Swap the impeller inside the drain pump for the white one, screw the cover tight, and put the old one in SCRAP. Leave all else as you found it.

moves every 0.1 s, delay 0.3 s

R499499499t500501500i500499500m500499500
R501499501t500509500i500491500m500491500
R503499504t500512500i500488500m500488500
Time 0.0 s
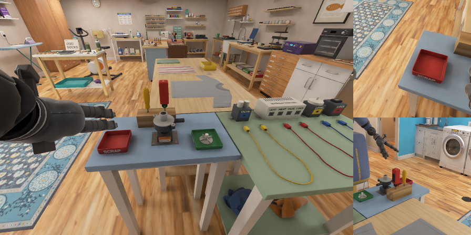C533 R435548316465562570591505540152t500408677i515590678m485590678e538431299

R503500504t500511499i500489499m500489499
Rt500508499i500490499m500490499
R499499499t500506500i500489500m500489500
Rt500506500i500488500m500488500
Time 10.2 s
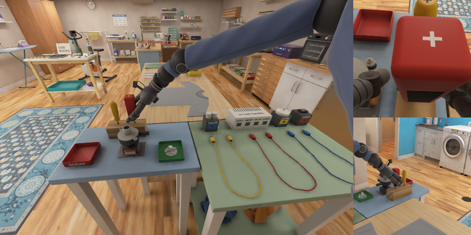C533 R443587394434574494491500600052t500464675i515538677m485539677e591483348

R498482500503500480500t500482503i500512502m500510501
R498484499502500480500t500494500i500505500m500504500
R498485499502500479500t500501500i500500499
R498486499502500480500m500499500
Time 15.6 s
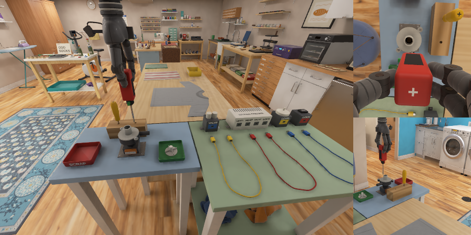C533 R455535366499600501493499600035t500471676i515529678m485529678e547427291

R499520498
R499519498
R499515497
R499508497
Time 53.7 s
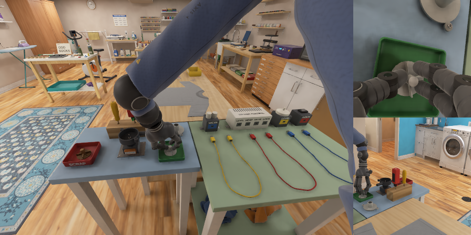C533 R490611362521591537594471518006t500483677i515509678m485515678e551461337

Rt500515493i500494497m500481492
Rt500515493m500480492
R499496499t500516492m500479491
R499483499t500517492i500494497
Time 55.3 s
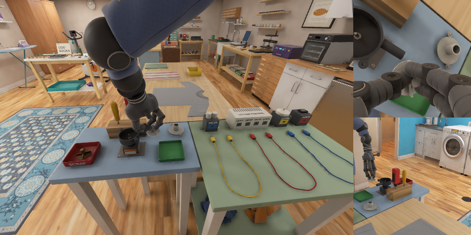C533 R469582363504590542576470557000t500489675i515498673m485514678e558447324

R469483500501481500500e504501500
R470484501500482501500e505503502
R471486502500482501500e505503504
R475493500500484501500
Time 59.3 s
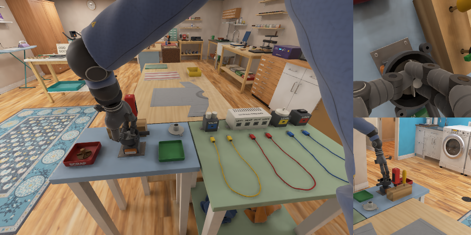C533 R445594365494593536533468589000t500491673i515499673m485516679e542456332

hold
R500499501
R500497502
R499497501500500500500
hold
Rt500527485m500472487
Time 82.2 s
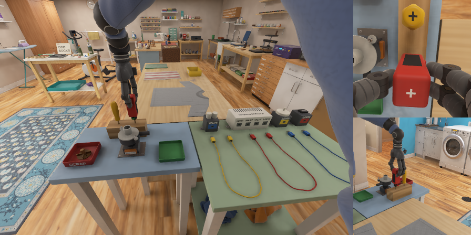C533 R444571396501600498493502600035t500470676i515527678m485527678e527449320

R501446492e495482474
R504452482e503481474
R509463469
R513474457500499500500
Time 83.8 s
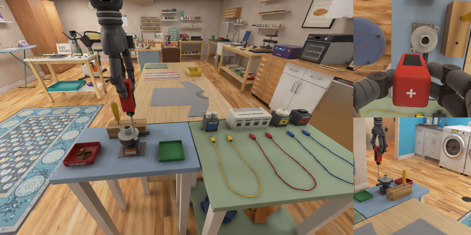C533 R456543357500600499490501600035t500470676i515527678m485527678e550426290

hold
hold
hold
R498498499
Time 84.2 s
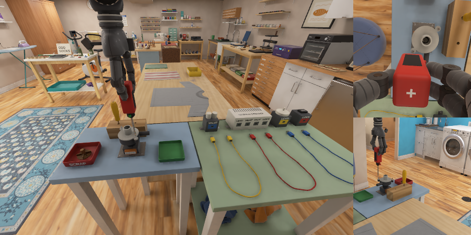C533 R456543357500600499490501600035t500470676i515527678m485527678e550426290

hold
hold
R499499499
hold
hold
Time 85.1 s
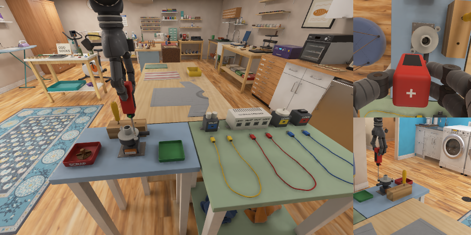C533 R456544358500600499490501600035t500470676i515527678m485527678e549426291

R499505499
R499505498
R499506498
R499507499500500499500
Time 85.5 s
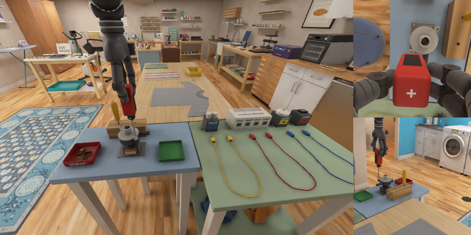C533 R456546358500600499490501600035t500470675i515527678m485527678e549427292

hold
hold
hold
hold
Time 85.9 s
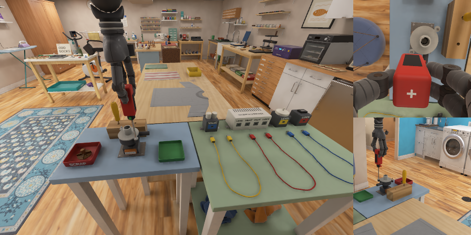C533 R456546359500600499490501600035t500470675i515528678m485527678e548427293

R500506498
R500506498
R499506498
R499506499
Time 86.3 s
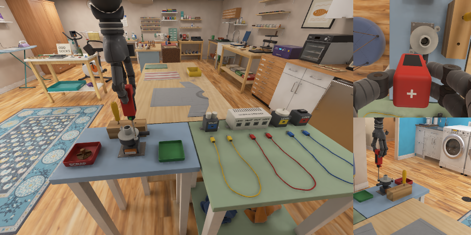C533 R456547359500600499490501600035t500470675i515528678m485528678e548427293

R499506499
R500506498
R500506498
hold
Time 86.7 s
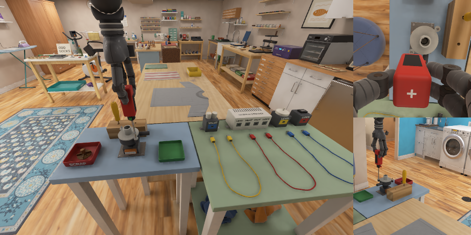C533 R456547359500600499490501600035t500470675i515528678m485528678e548428293

R499506499
R499506498
R499506498
hold
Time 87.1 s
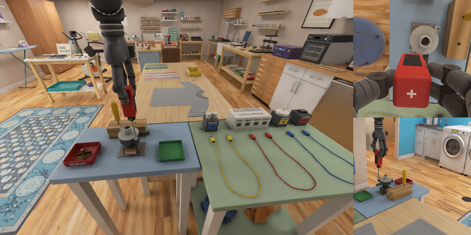C533 R456548359500600499490501600035t500470675i515528678m485528678e548428293

R500506499
R500506499
R499506498
R499506498
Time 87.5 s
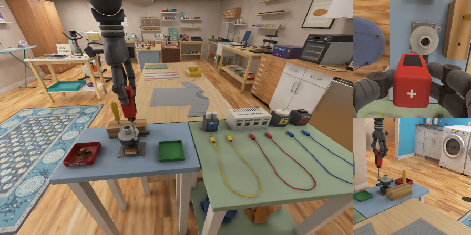C533 R456548359500600499490501600035t500470675i515528678m485528678e548428294

hold
hold
hold
R499507499
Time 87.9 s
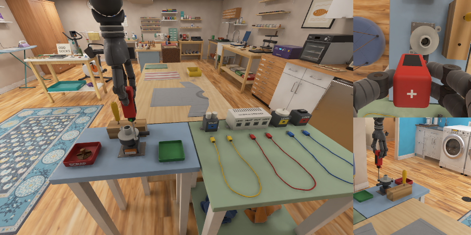C533 R456548359500600499489501599035t500470675i515527677m485528678e548428294

hold
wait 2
R500505498500499500500
R500503498500496500500
R500501498500495499500
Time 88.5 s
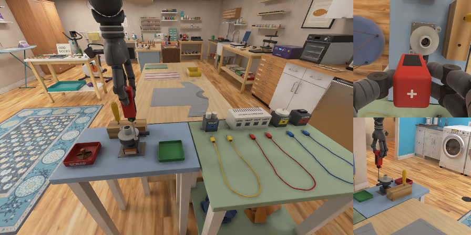C533 R455549359500600499489501599035t500470675i515527677m485528678e548428294

R500499499500496499500
R499497499500498500500
R500494498
R500483498
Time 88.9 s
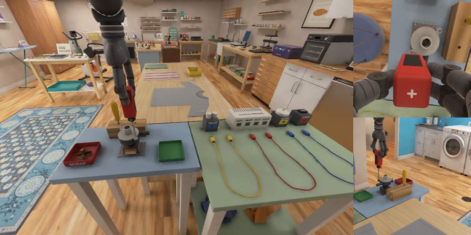C533 R456548358501600499482501598035t500470675i515528678m485528678e547427292

R497474500
R488473506500501500500
R478477515501503500500
R469484523501505499500
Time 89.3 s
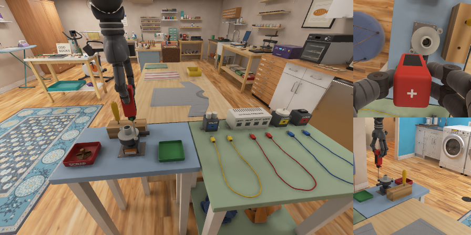C533 R456544358500600499481501598035t500470675i515528678m485528678e548426289

R464488527500506500500
R466493525501506500500
R472498520501505500500
R483507510501503500500
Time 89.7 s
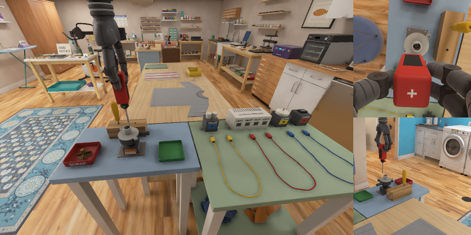C533 R446536366501600499487501599035t500470675i515528678m485528678e535429292

R494515503
R500517500
R501514499
R499508499
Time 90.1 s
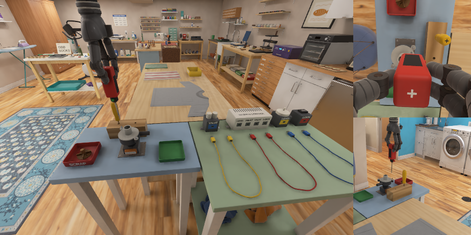C533 R437536373501600499492501600035t500470675i515528678m485528678e527432295

R499502498
hold
hold
hold
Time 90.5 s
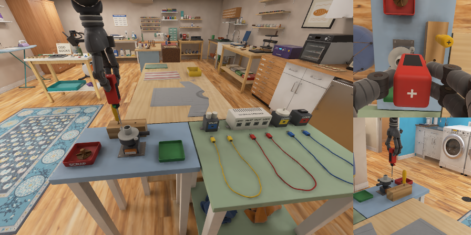C533 R436543374500600500493500600035t500470675i515528678m485528678e527433298

hold
hold
R500498498
hold
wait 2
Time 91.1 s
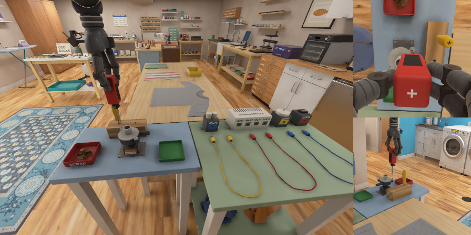C533 R437543374500600500493500600035t500470675i515528678m485528678e528433298

R498500500
R496502501
R496505500
R497505499
R499505499
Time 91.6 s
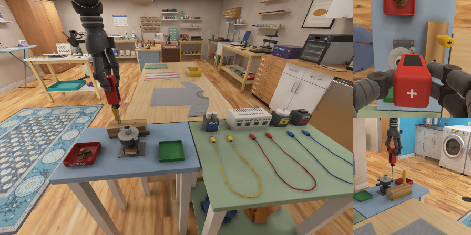C533 R436544374500600500493500600035t500470675i515528678m485528678e527434299

R500504499
R500505498
R499506498
R499506499
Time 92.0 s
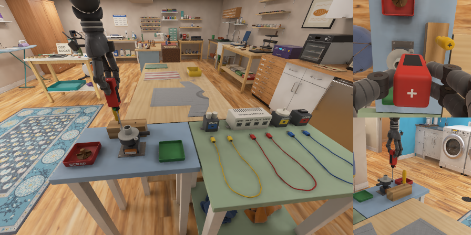C533 R435546374500600500493500600035t500470675i515528678m485528678e527435300

R499507499500500500500
hold
hold
hold
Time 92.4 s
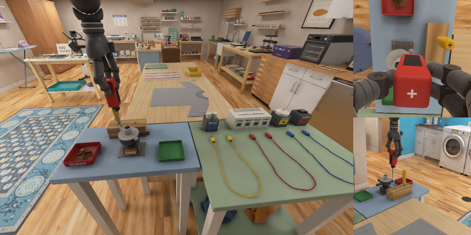C533 R435547375500600500493500600035t500470675i515528678m485528678e527435301

R499507499
hold
hold
hold
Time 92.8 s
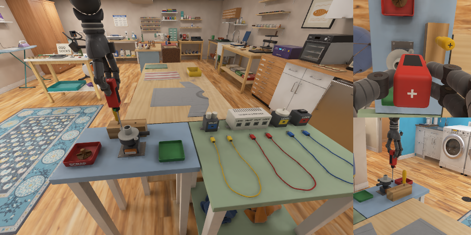C533 R435547375500600500493500600035t500470675i515528678m485528678e527435301

R499506498
R499506498
hold
R499506499
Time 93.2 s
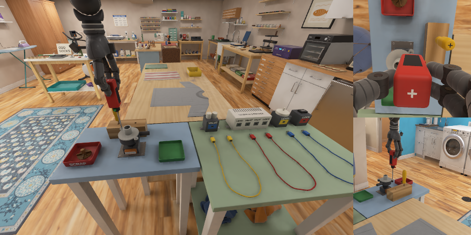C533 R435547375500600500493500600035t500470675i515528678m485528678e527435301

R499506499
hold
R499506498
R499506498
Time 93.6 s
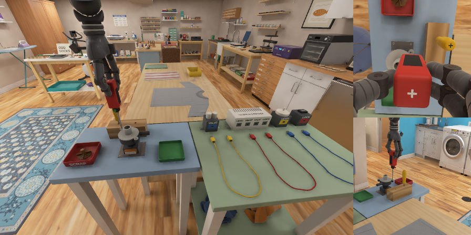C533 R435548375500600500493500600035t500470675i515528678m485528678e527435301

R499506499
R499506499
R499506499
R499507498
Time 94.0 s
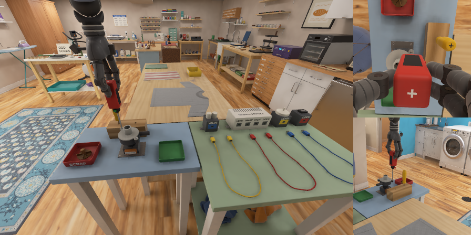C533 R435548375500600500492500600035t500470675i515528678m485528678e527435302

hold
hold
hold
hold
hold
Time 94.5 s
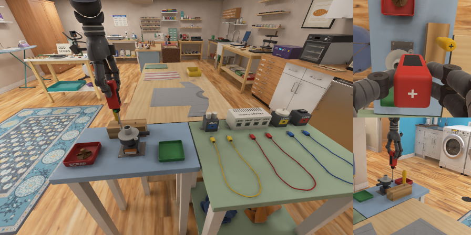C533 R435549375500600500491500600035t500471675i515528678m485528678e527435302

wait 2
R500506499500499500500
R500504499500497500500
R499502499500496500500
R499500498500497500500
R499498498500498500500
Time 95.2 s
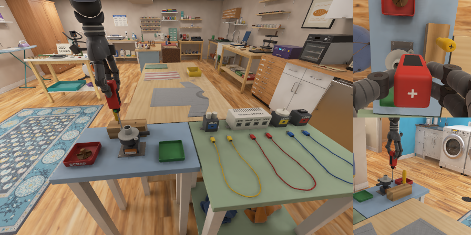C533 R435548375500600500489500599035t500471675i515528678m485528677e527435301

R500495499
R503487504500501500500
R508480511
R516485524501503500500
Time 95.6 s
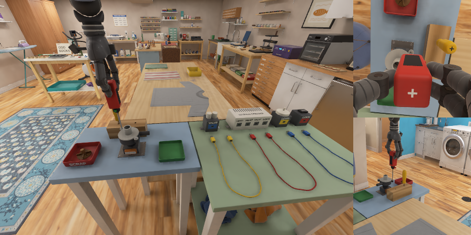C533 R435548374500600500485500599035t500470675i515528678m485528678e527435300

R522497535501504500500
R524506538500504500500
R521508534500503499500
R515507524
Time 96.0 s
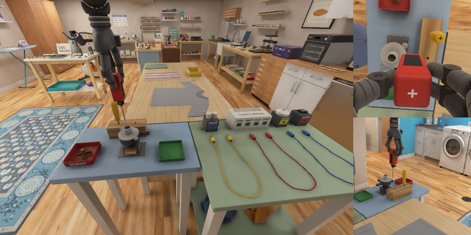C533 R442543385500600501490499599035t500470675i515528678m485528678e528435301

R510506514
R505502506
R501500501501500500500
hold
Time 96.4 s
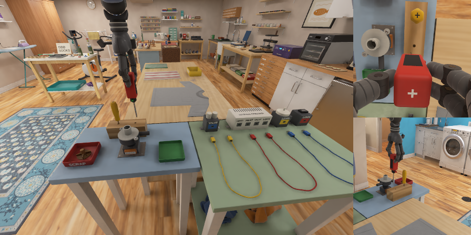C533 R449548396500600500492500600035t500470675i515528678m485528678e528438306

hold
R491504498501500500500
R484510497501499500500
R485513497501499500500
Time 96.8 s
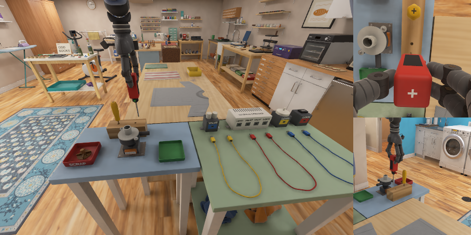C533 R450548397500600500492500600035t500470675i515528678m485528678e528438306

R490513498
R496512498501500501500
R499512498
R500515498
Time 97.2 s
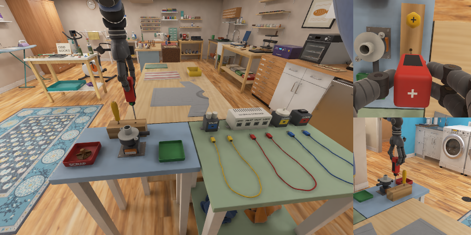C533 R445554396500600502491498600035t500470675i515528678m485528678e525440309

R500520499
R499524499
R499528499
R499524499
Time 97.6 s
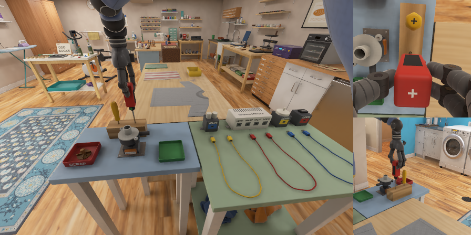C533 R444561396499600502491498600035t500470675i515528678m485528678e526442312

R500517499
R500507498
hold
hold
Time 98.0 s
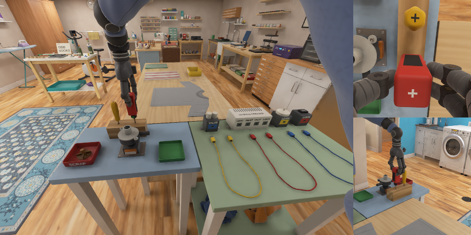C533 R444572396499600502491498600035t500470675i515528678m485528678e526446316

hold
R499500500t500524492i500479494m500480494
Rt500508498i500493499m500493499
Rt500499500i500501500m500501500
Rt500498500i500502500m500502500
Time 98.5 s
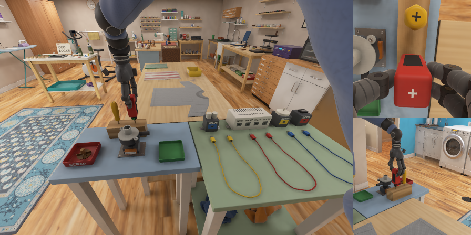C533 R444573396499600502491498600035t500470675i515528678m485528678e526446317

Rt500497500i500503500m500503500
Rt500496500i500504500m500504500
R499500498t500492501i500508500m500508500
hold
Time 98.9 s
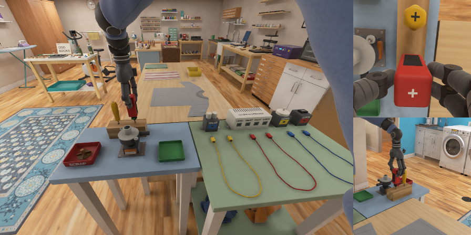C533 R444573396499600502491498600040t500468675i515530678m485531678e526446317

Rt500496501m500504500
hold
Rt500498500i500502500m500502500
R506493500499500502500t500490500i500510500m500510500
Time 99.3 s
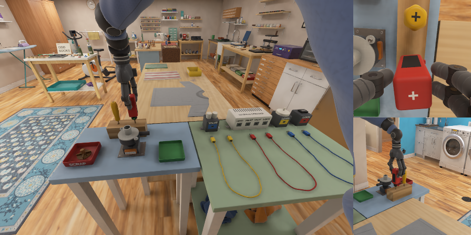C533 R444573396499600502491498600054t500461676i515538678m485538678e526446317

R514485502498499504500t500488500i500512500m500512500
R525481503497499508500
R533483502497500512500
R533484496501503514500
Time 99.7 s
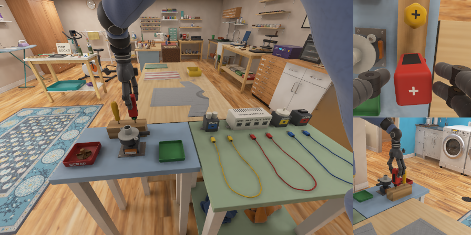C533 R446571396497600501491498600066t500455677i515544678m485543678e528446317

R526484486505506513500
R514484476508509510500
R504485471510512506500
R498486468510513504500e525488479
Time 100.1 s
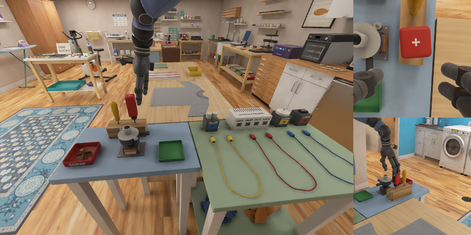C533 R459564395478597503495496600079t500448676i515550678m485550678e560442317

R496487468510512504500e525494486
R498488471510512503500e521496488
R499489473509511503500e513496490
R497491477508509502500e508497494
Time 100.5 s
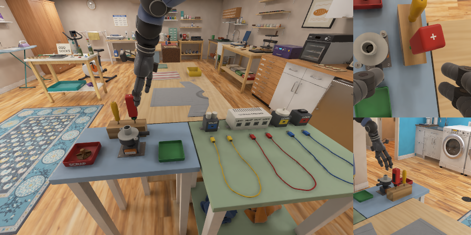C533 R460558383472593523514481597079t500448676i515551678m485550678e574437308

R497493483506506501500e505500499
R498496491503503500500e503502501
hold
R499499498
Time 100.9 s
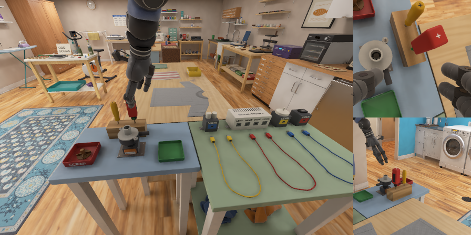C533 R460554374473589538528470591079t500448676i515551678m485550678e578436305

R499499498
hold
hold
hold
R498499499500501500500
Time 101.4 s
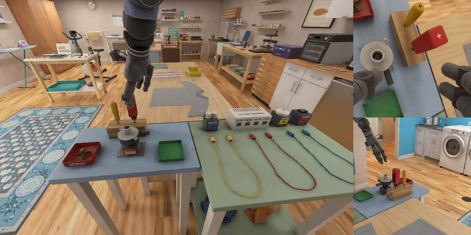C533 R460553373474588538529469591079t500448676i515551678m485550678e578435304

hold
hold
hold
hold
hold
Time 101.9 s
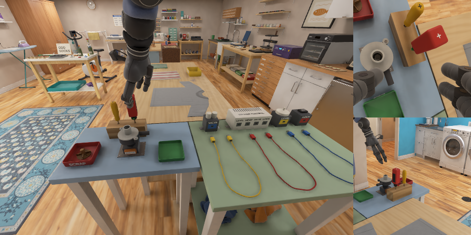C533 R460553373474589538530469590079t500448676i515551678m485550678e577435304

hold
hold
hold
hold
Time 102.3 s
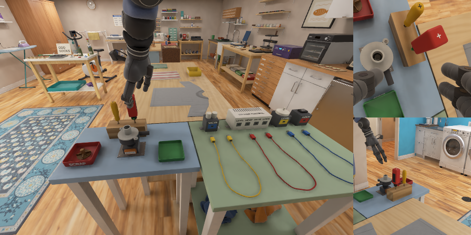C533 R460553373474588538530469590079t500448676i515551678m485550678e577435304

hold
hold
hold
hold
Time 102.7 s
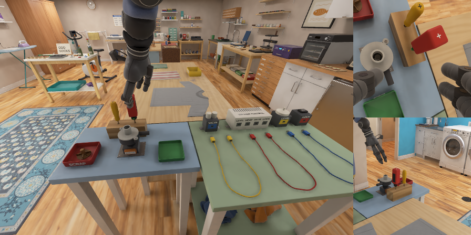C533 R460553373474588538530469591079t500448676i515551678m485550678e577435304

done
